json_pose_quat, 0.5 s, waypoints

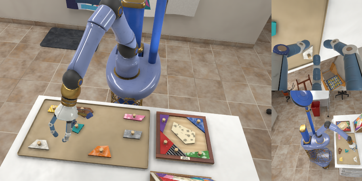R 586 -214 1006, 42 -17 -89, 79 -42 45, 35, tips 0 -26 146, 22 13 147, -22 13 147. Base. Camera 1047 68 1788, -70 0 -72, -8 99 7
{"arm": {"position": [0.586, -0.214, 1.006], "rotation": [0.187, 0.829, 0.507, 0.141], "gripper": 0.035, "thumb": [0.000, -0.026, 0.146], "index": [0.022, 0.013, 0.147], "middle": [-0.022, 0.013, 0.147]}, "base": [0.000, 0.000, 0.000]}

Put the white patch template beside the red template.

{"arm": {"position": [0.589, -0.321, 0.970], "rotation": [0.019, 0.871, 0.491, 0.007], "thumb": [0.000, -0.025, 0.147]}}
